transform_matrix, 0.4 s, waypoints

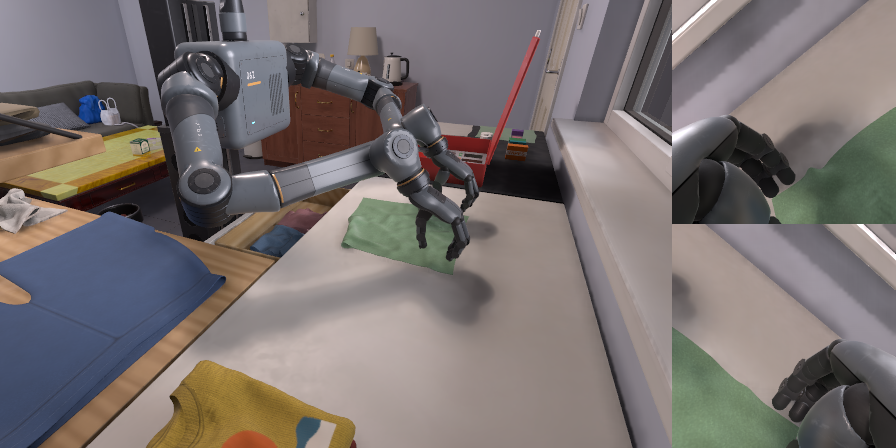R 630 -191 803, -1 1 -100, 100 -2 -1, 41, tips 17 18 124, 26 75 125, 6 76 125, -15 76 121. L 635 31 804, 1 -1 -100, -100 3 -1, 42, tips 17 -18 124, 26 -76 125, 6 -76 125, -15 -76 121. Base. Camera 673 -876 1199, -33 82 -47, 93 37 0
right matrix: 0.018 1.000 -0.007 0.630 1.000 -0.018 0.005 -0.191 0.005 -0.007 -1.000 0.803; gripper: 0.041; thumb: 0.017 0.018 0.124; index: 0.026 0.075 0.125; middle: 0.006 0.076 0.125; ring: -0.015 0.076 0.121
left matrix: -0.032 -0.999 0.008 0.635 -0.999 0.032 -0.011 0.031 0.011 -0.008 -1.000 0.804; gripper: 0.042; thumb: 0.017 -0.018 0.124; index: 0.026 -0.076 0.125; middle: 0.006 -0.076 0.125; ring: -0.015 -0.076 0.121
base: 0.000 0.000 0.000

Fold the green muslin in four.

right matrix: 0.026 1.000 0.010 0.630 1.000 -0.026 0.002 -0.198 0.002 0.010 -1.000 0.777
left matrix: -0.031 -0.999 0.004 0.635 -0.999 0.031 -0.019 0.030 0.018 -0.005 -1.000 0.780; thumb: 0.016 -0.018 0.124
